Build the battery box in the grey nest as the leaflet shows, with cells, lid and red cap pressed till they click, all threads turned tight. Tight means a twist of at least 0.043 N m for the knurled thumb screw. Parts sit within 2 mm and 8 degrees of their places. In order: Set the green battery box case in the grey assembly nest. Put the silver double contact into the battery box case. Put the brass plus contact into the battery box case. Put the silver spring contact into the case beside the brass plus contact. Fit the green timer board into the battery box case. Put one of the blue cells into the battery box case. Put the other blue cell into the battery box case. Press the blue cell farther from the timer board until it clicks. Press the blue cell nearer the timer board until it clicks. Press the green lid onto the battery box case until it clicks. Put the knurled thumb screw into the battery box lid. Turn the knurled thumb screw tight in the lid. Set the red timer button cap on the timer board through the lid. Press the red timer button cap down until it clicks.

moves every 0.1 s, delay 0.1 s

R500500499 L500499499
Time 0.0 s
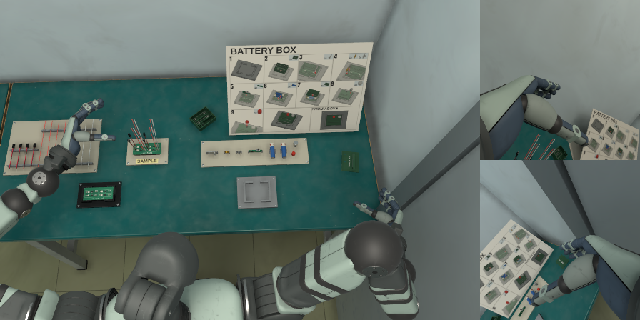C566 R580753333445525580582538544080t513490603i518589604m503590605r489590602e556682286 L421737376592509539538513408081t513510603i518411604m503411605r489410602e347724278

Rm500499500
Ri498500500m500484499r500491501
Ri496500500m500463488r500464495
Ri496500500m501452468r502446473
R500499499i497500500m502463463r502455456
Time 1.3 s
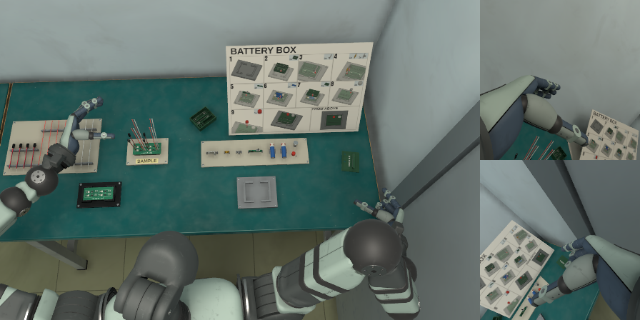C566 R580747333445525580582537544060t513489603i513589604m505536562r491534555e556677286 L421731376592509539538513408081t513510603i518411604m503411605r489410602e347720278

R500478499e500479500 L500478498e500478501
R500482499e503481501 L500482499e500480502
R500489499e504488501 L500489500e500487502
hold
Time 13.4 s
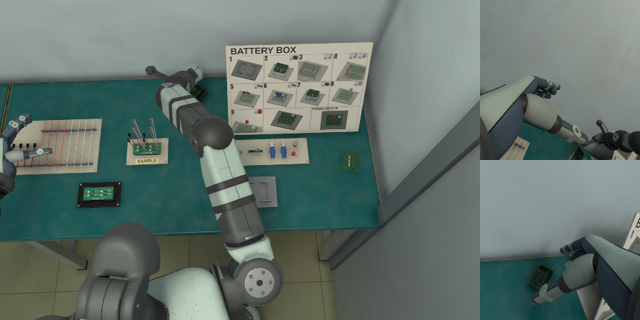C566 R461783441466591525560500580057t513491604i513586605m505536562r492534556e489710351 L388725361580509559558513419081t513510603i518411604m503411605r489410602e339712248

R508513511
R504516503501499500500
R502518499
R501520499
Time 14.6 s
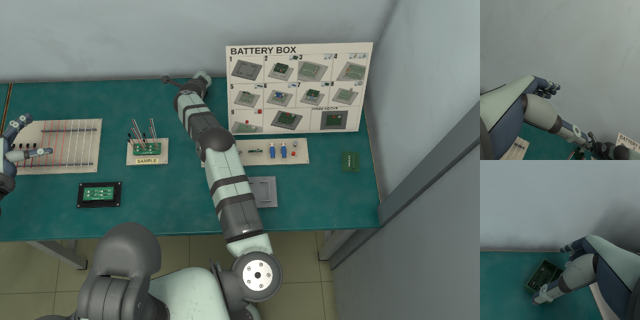C566 R463806445465591525558500581057t513491604i513586605m505536562r492534556e488730354 L388725361580509559558513419081t513510603i518411604m503411605r489410602e339712248

R501508499
R501503498
hold
hold
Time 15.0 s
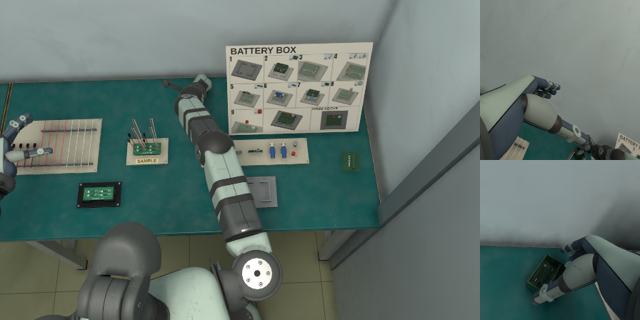C566 R463809444465591525558500582057t513491604i513586605m505536562r492534556e488732354 L388725361580509559558513419081t513510603i518411604m503411605r489410602e339712248

R502499499
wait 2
R502502499
R502505499
R502508499
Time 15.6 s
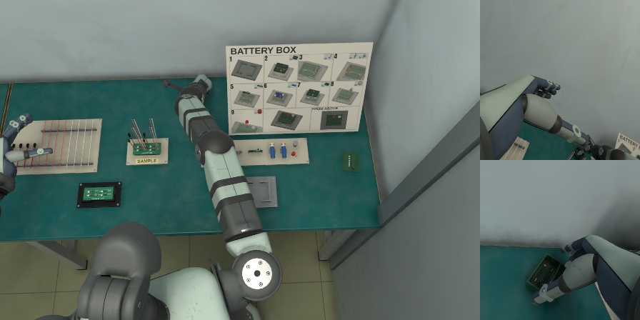C566 R463810445465591525558500581057t513491604i513586605m505536562r492534556e488733354 L388725361580509559558513419081t513510603i518411604m503411605r489410602e339712248

R503511499
R503512499
R502510499
R501506499
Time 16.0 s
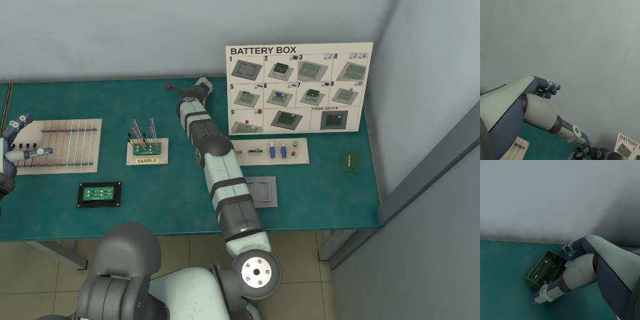C566 R464815445465591524558500581057t513491604i513586605m505536562r492534556e487738354 L388725361580509559558513419081t513510603i518411604m503411605r489410602e339712248

R501503498
hold
hold
R502499499t500502500i500498500
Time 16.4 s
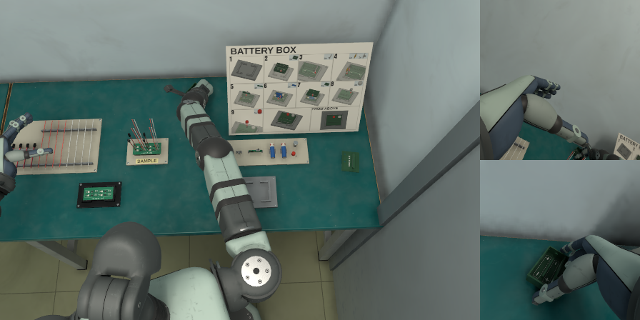C566 R463817445465591525558500581056t513492604i513585605m505536562r492534556e487739354 L388725361580509559558513419081t513510603i518411604m503411605r489410602e339712248

Rt500505500i500495500
Rt500507500i500496500
Rt500506500
Rt500507500i500506498
Rt500505501i500503499
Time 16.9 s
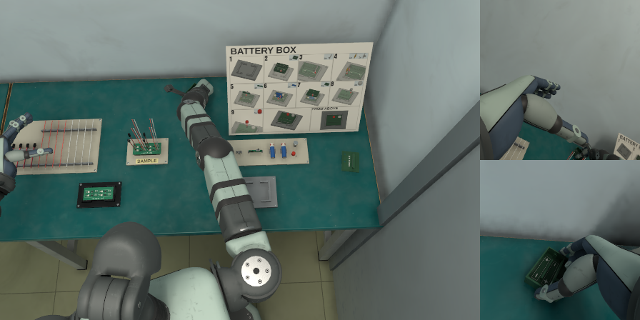C566 R464817445465591525558500581047t513498604i513579607m505536562r492534556e487740354 L388725361580509559558513419081t513510603i518411604m503411605r489410602e339712248

Rt500510502i500496501m500500498r500500498
Rt500513501i500488501m500500497
Rt501514501i500487502r500500497
Rm500500497
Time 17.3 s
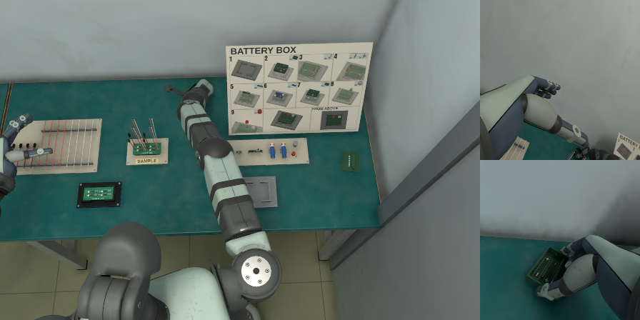C566 R464817445465591525558500581044t513501605i513578607m505536560r492534554e487740354 L388725361580509559558513419081t513510603i518411604m503411605r489410602e339712248

Rm500500497r500500498
Rt500513500i500488501r500500498
Rm500500497r500500498
Rr500500498
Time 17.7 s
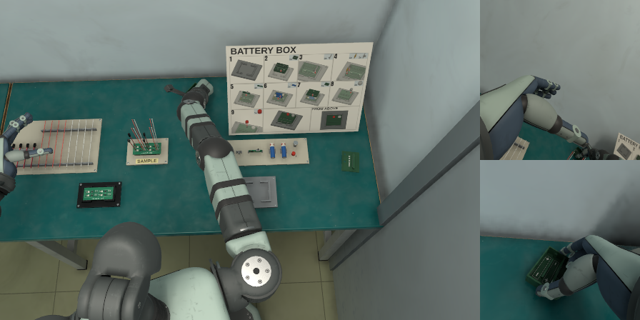C566 R464817445465591525558500581043t513501605i513578607m505536556r492534551e487740354 L388725361580509559558513419081t513510603i518411604m503411605r489410602e339712248

hold
R501499498m500500498r500500498
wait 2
R502495498m500501499r500501498
R502491497500499500500
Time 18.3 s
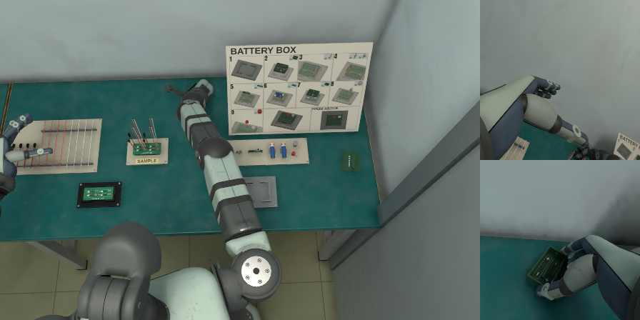C566 R463816445465591525558500581043t512501605i513578607m505537554r492534549e487739354 L388725361580509559558513419081t513510603i518411604m503411605r489410602e339712248

R502485497500495500500
R502483494500490499500
R504483489500482499500r500501499
R506486483499476500500
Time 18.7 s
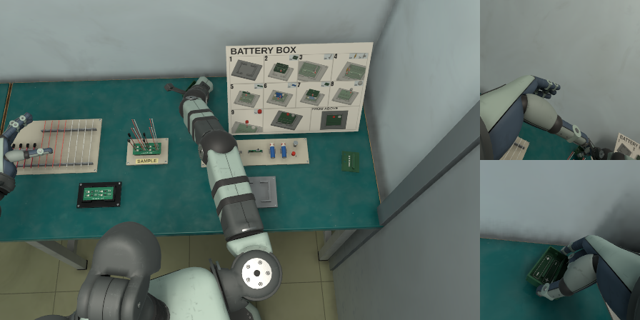C566 R464810442463591519544499590044t512501605i513578607m505537553r492535547e493727355 L388725361580509559558513419081t513510603i518411604m503411605r489410602e339712248

R508488475499473501500
R509491467500472501500
R511492461500471500500
R514493456499471500500
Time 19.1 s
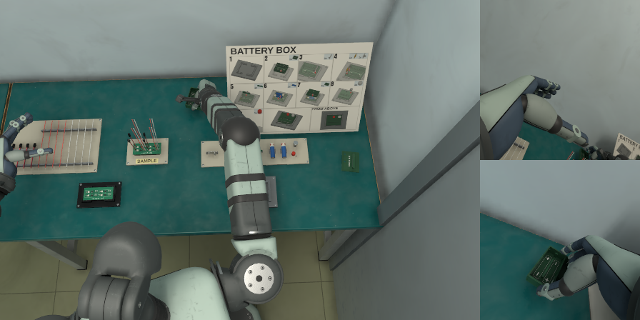C566 R466806431458591505510499600044t512501605i513578607m505537553r492536547e507714355 L388725361580509559558513419081t513510603i518411604m503411605r489410602e339712248

R516494454499472500500
R519496453499472500500
R524497453499472500500
R528498454499472500500
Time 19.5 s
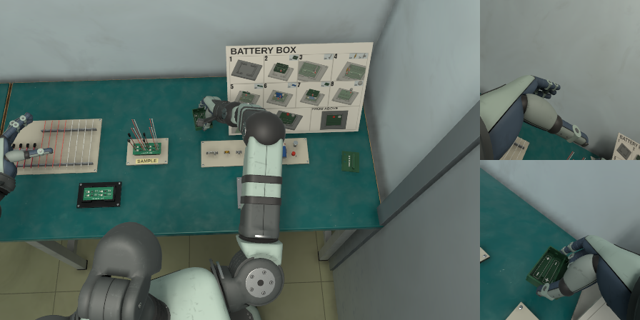C566 R474804411460591487468500595044t512501605i513578607m505537553r492536547e519706352 L388725361580509559558513419081t513510603i518411604m503411605r489410602e339712248

R531499457499473500500
R533499459499473500500
R536500462499472500500
R539501465499471500500
